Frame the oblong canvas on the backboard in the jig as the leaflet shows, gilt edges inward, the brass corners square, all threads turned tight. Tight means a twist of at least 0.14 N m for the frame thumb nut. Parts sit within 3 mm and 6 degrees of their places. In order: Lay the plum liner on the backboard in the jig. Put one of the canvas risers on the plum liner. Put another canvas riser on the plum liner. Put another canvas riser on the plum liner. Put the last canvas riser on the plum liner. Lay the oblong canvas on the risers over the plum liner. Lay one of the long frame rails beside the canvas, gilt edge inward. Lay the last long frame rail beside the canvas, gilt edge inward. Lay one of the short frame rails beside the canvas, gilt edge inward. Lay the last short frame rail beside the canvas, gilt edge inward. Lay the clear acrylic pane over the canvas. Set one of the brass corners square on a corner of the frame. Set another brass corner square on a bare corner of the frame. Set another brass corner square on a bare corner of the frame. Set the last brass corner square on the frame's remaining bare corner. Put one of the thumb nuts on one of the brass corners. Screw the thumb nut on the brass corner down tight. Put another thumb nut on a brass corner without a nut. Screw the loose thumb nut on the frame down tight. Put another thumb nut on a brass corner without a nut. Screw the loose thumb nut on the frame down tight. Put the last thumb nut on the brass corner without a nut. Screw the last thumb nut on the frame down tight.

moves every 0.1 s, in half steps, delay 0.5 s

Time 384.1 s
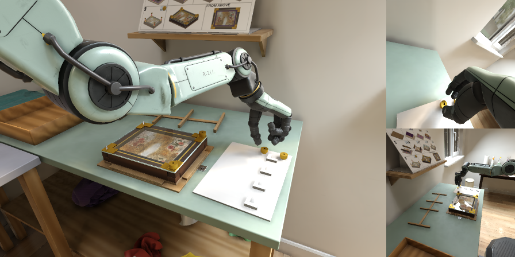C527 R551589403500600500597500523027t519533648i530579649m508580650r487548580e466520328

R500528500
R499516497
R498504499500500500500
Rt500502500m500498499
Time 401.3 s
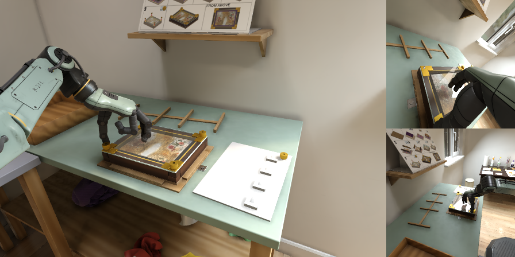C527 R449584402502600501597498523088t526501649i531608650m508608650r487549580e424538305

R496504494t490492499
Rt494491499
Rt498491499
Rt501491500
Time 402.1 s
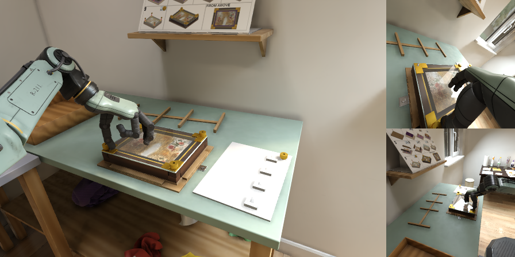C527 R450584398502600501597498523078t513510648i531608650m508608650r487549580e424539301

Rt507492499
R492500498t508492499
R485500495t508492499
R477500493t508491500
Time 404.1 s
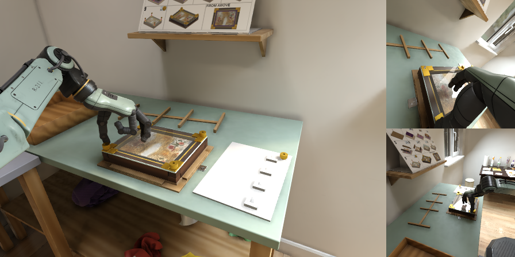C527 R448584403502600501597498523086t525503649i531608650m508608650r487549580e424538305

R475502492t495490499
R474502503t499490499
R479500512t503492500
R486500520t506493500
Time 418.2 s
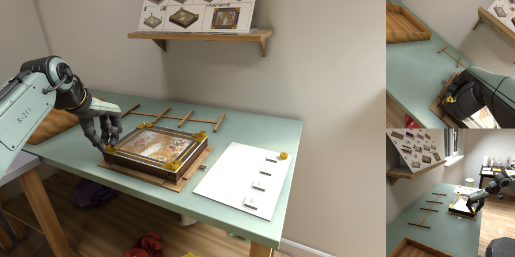C527 R434585396500600501533499594009t516543647i531569649m508574650r487551568e425541280

hold
hold
hold
R500500500500500500500
Rt515524491
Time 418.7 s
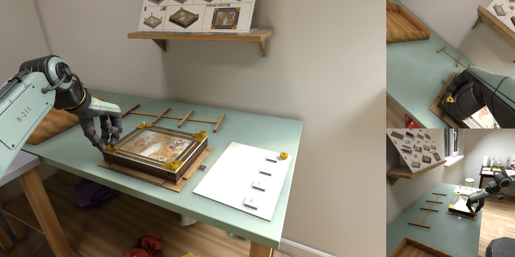C527 R434585396500600501534500594009t517543648i532568649m508574650r487551568e425541280

hold
hold
Rt503522491i497487495m499483492
Rt491515493i498491497m500488495
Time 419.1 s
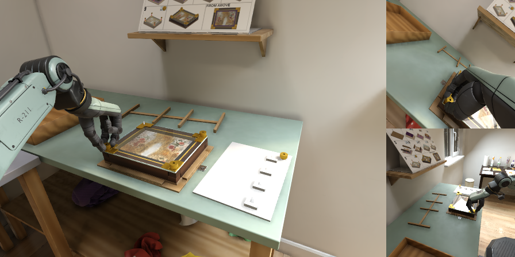C527 R434585396499600501533499594009t517542648i531568649m508574650r487551568e425541280

Rt489509496i498492497
Rt489508496
Rt492506496i498491497m499489495
Rt491498499i499497499m499493497r500499502
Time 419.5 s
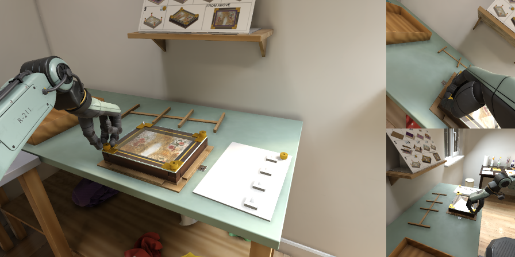C527 R433585396499600501533499594000t534556643i530564648m508571648r487551568e425541280

Rt491483504i500507501m500502500r500497507
Rt490473506i501515502m500509501r500498507
Rt489472506i501514502m500510501r500499507
Rt487478504i501508501m500508501r500500506
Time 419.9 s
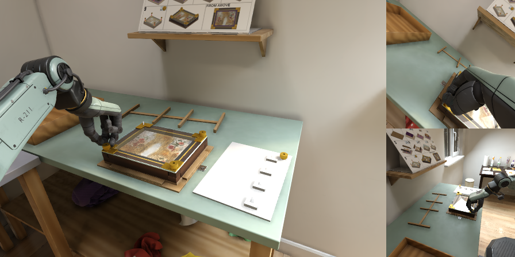C527 R434585397499600501534499594000t535558642i529567649m508570649r487551568e425541281

Rt492494501i500501499m500502500
Rt497501500i500499499
R503496499t500505500i500498499
R516478499498502499500
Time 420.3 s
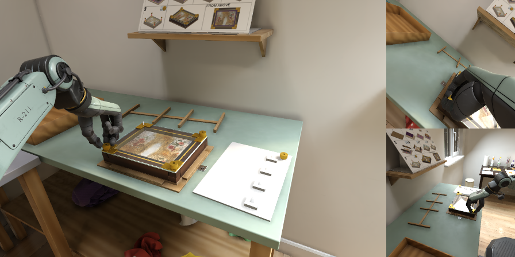C527 R434585396499600501534499594018t528540646i530578651m508576649r487549574e425541280

R537464498498504499500
R570472499
R597488502498502499500
R609500501498504499500t500501501
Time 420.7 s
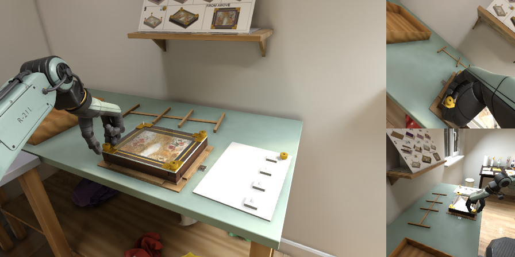C527 R434585396499600501534499594032t519529648i530581650m508580650r487549579e425541280

R610504499i500499500
R609504501501502498500
R609504501501504498500t500501500
R607504500
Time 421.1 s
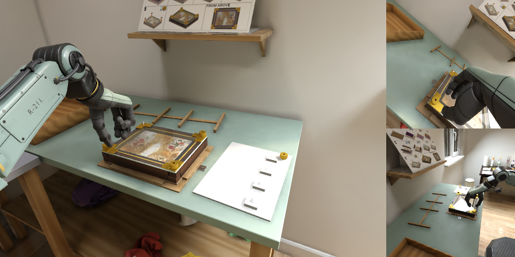C527 R445579395500600500535500594029t519532648i530580650m508580650r487549580e425541282

R607504500
R609506501499504497500
R609506501
R607504500501504498500
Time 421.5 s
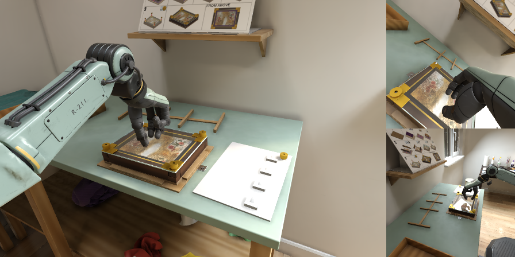C527 R473580395499600500538500593028t519533649i530579650m508580650r487549580e429540290

R607504500
R607504500
R609504501499504497500
R609504501
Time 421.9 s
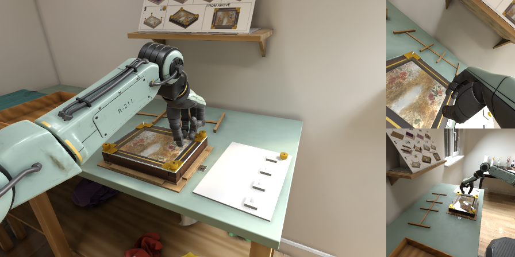C527 R497581395499600500539501592027t519533649i530579650m508580650r487549580e438539299

R606504502501502498500
R607504500501504498500
R607504500
R600506501
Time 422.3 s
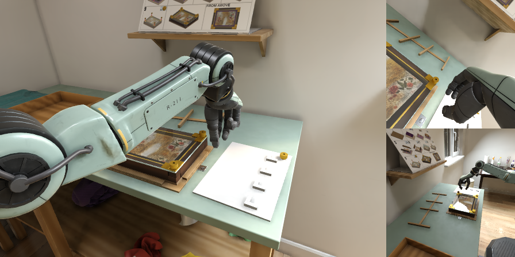C527 R518582395499600500541500591027t519533649i530579650m508580650r487549580e448536305

R591508501501502498500
R572516503501504498500
R550528503
R526526502
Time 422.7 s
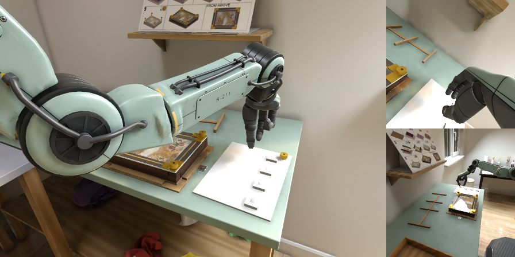C527 R546584395499600500543500590027t519533649i530579650m508580650r487549580e468526314

hold
hold
R496502500
hold
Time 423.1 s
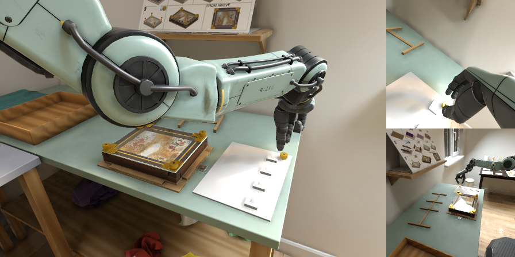C527 R561587395499600500544500590027t519533649i530579650m508580650r487549580e480517319

hold
hold
R500502500
R498516499
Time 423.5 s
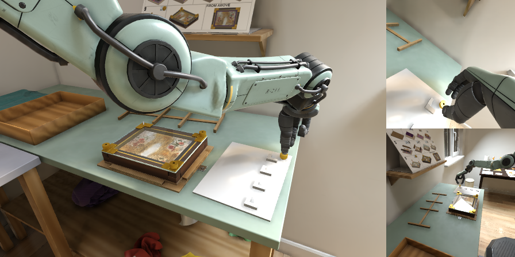C527 R563589395500600500544500590027t519533649i530579650m508580650r487549580e484513320

R496532498
R498536499
R500528500
R500514500
hold
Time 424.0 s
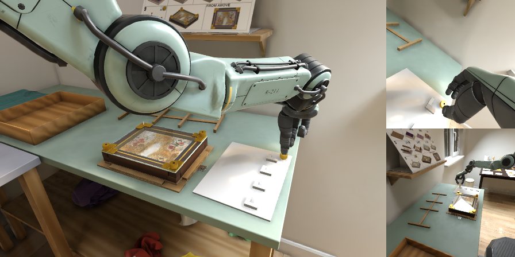C527 R563590395500600500544500590027t519533649i530579650m508580650r487549580e484513320

hold
Rt500503500i501496500m500497500
Rt500504500i501494500m500496500
Rt500505500i500494500m500496500
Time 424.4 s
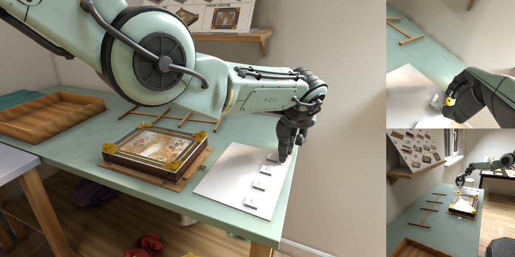C527 R563597395500600500545500590027t519533649i530579650m508580650r487549580e486511321

Rt500505500i500494500m500496500
Rt500505500i500494500m500496500
Rt500505500i500493500m500496501
Rt500500499i499499499m500495500
